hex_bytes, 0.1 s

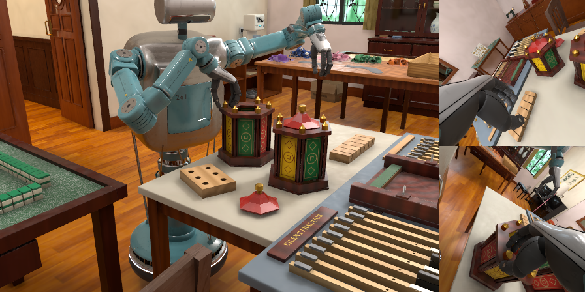R 16 346 1373, 0 100 0, 94 0 35, 30, tips 15 24 124, 24 70 125, 6 69 125. L 364 262 1505, 0 100 0, -35 0 94, 32, tips 15 -23 124, 24 -71 125, 7 -71 125. Base. Camera 544, 0 34 94, 100 1 0

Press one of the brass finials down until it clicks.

7F980A7AE800800800C85800800800800800800800800800800800800800800800A95800800800800800800800800800800800800
